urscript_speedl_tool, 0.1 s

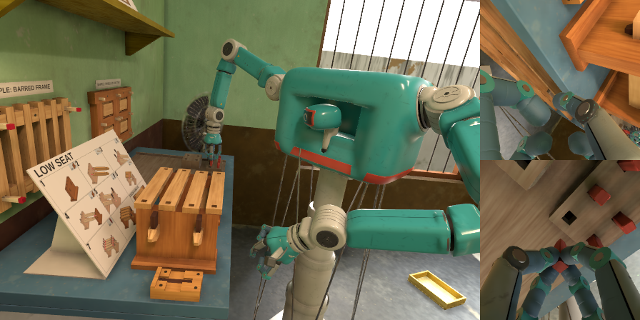R -98 420 1301, 0 100 -1, 100 0 -2, 6, tips 0 -10 122, 10 0 122, 0 9 122, -9 0 122. L 79 425 576, -61 68 40, -79 -52 -32, 6, tips 0 0 123, 19 0 91, 0 -19 91, -19 0 91. Base. Camera 505, 3 31 95, 99 -10 0

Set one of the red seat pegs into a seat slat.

speedl(in_tool([-0.097, -0.029, -0.126, 0.00, 0.00, 0.00]), a=5) # right
rq_move(255) # right
set_thumb([0.000, 0.000, 0.000]) # right
set_index([0.000, 0.000, 0.000]) # right
set_middle([0.000, 0.000, 0.000]) # right
set_ring([0.000, 0.000, 0.000]) # right
speedl(in_tool([0.000, 0.000, 0.000, 0.00, 0.00, 0.00]), a=5) # left
rq_move(244) # left
set_thumb([0.000, 0.000, 0.000]) # left
set_index([0.000, 0.000, 0.000]) # left
set_middle([0.000, 0.000, 0.000]) # left
set_ring([0.000, 0.000, 0.000]) # left
set_base([0.000, 0.000, 0.00])
